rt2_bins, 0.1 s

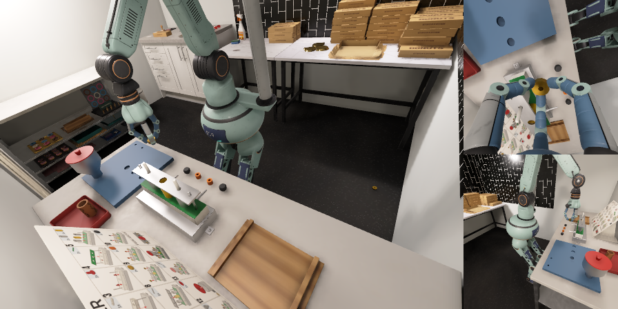R 359 3 999, 0 -1 -100, -63 78 -1, 23, tips 0 -19 146, 17 10 146, -16 10 146. Base. Camera 633 653 1397, -54 -53 -65, -58 79 -17

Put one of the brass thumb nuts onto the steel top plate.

0 144 133 133 128 128 128 240 128 128 128 128 128 128 128 128 128 128 128 128
